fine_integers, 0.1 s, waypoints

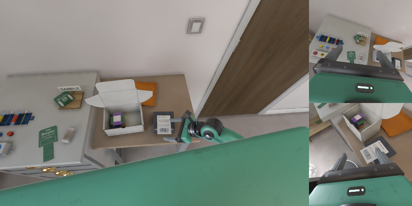R 375 -139 168, 40 66 -63, 85 -52 0, 92. L 414 480 507, 76 -11 -64, -7 -99 9, 110. Base. Head -12 57. Camera 117 -12 837, 53 -11 -84, -20 -98 0
37510,-13930,16812,-21954,-12262,-10379,9155,41423,47974,50682,27476,-341,12699,11000,0,0,0,-2008,10014

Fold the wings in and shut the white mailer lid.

37596,-13937,16776,-21872,-12217,-10488,9079,41510,47923,50662,27481,-349,12698,11000,-587,141,-275,-1874,9951
